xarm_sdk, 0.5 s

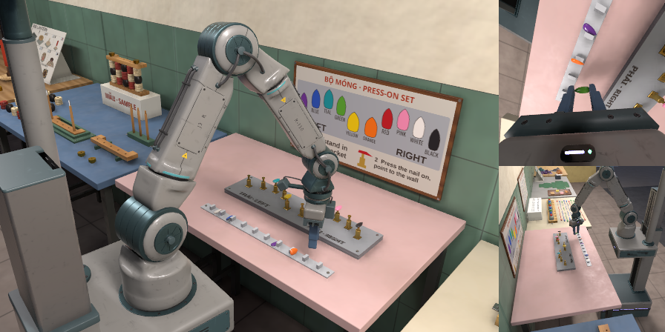R 466 -69 876, 0 0 -100, 81 59 0, 28. Base. Camera -279 -731 1581, 56 69 -45, 78 -63 1
arm.set_servo_cartesian([466.4, -68.9, 875.6, -179.8, 0.0, 126.4])
arm.set_gripper_position(214)
base.move(0.0, 0.0, 0.0)

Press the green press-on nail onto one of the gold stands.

arm.set_servo_cartesian([485.2, -34.1, 882.4, -179.8, 0.0, 147.9])
arm.set_gripper_position(2)
base.move(0.1, 0.0, 0.0)
